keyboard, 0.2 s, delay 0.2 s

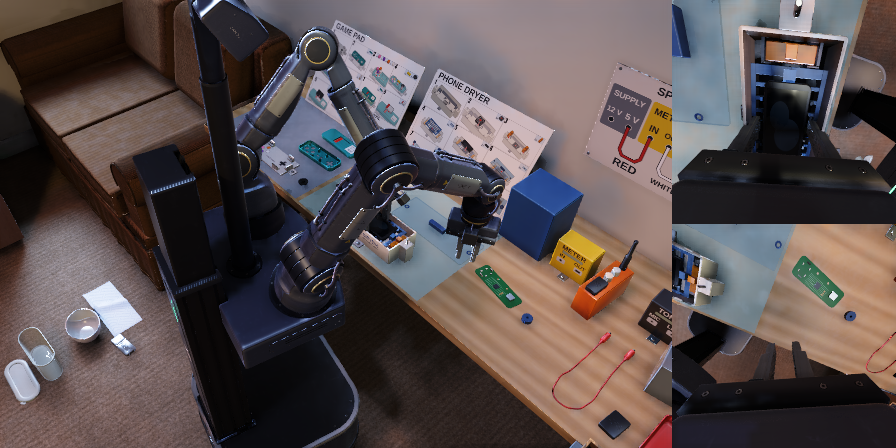R 306 1049 936, 0 100 0, 94 1 -34, 23. L 109 1182 1176, 0 100 1, -76 1 -65, 67. Base. Camera 2010, 0 71 70, 100 0 0

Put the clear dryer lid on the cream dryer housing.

R> a1 f5 w17 e2 z40 L> r19
